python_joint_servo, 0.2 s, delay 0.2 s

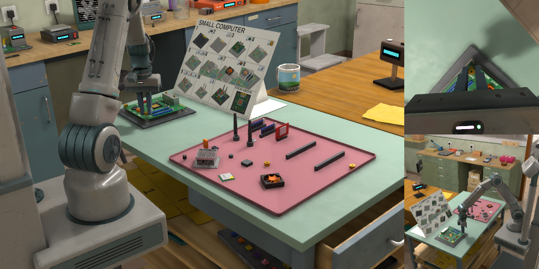R joints -33 29 21 104 -14 48 -168, 389 374 49, 1 0 -100, -75 66 -1, 14. Torso joints 412. Base. Camera -265 -983 626, 49 77 -41, 83 -56 -6
arm.servo_j([-0.568, 0.515, 0.368, 1.822, -0.247, 0.843, -2.933])
arm.gripper.move(0.014)
torso.move(0.412)
base.move(0.000, 0.000, 0.000)

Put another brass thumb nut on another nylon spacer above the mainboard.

arm.servo_j([-0.532, 0.528, 0.418, 1.830, -0.287, 0.837, -2.896])
arm.gripper.move(0.000)
